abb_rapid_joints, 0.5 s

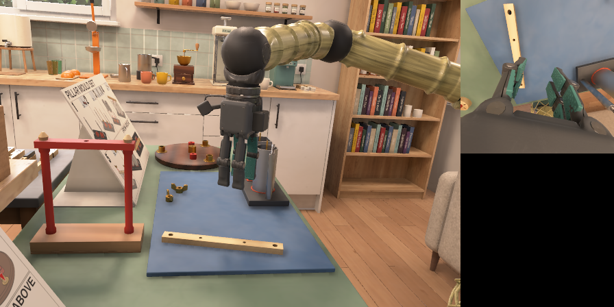R joints 105 9 79 82 106 85 -94, 764 172 136, -1 -1 -100, -26 -96 1, 50. Torso joints 530. Camera 692 850 378, 13 -95 -28, -99 -15 7
MoveAbsJ [104.9,8.8,79.4,81.6,106.1,84.9,-94.1], vmax, fine, tool0;
g_MoveTo 50.1;
Set_torso [530.2];

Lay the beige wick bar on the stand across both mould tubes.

MoveAbsJ [99.4,2.0,78.4,74.4,102.1,82.0,-112.9], vmax, fine, tool0;
